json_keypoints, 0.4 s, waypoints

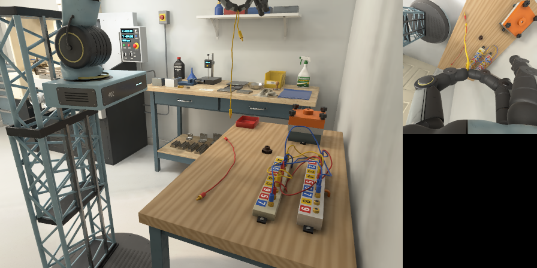R 546 269 1435, 11 -15 -98, 95 32 5, 0, tips 0 -15 158, 30 95 177, 0 5 162, -30 94 177. Base. Camera 665 -842 1350, -22 91 -35, 97 23 0
{"arm": {"points": [532.8, 286.5, 1553.1, 536.1, 265.5, 1434.6, 555.0, 271.9, 1435.6], "thumb": [0.0, -14.9, 157.9], "index": [30.3, 94.7, 176.5], "middle": [0.0, 4.5, 162.0], "ring": [-30.3, 93.8, 176.7]}, "base": [0.0, 0.0, 0.000]}

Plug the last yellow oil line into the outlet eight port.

{"arm": {"points": [521.3, 306.8, 1552.9, 525.2, 286.7, 1434.2, 543.8, 293.7, 1435.3], "thumb": [0.0, -9.5, 154.7], "index": [30.3, 93.8, 176.4], "middle": [0.0, -6.5, 154.8], "ring": [-30.3, 93.9, 176.7]}, "base": [0.0, 0.0, -0.033]}
